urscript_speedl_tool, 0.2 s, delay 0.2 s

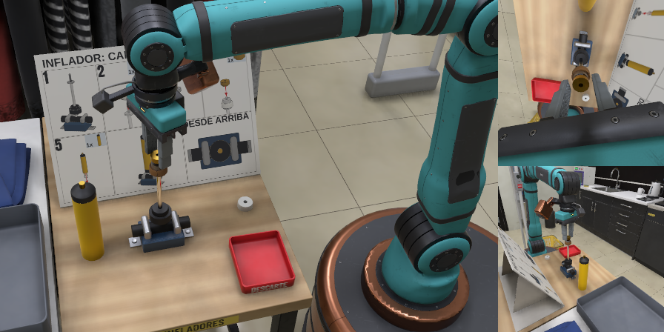R -108 741 807, 0 100 0, -60 0 80, 34. Camera 1742, 4 69 73, 100 -6 0

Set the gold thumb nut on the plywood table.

speedl(in_tool([0.000, 0.000, 0.000, 0.00, 0.00, 0.00]), a=5)
rq_move(255)
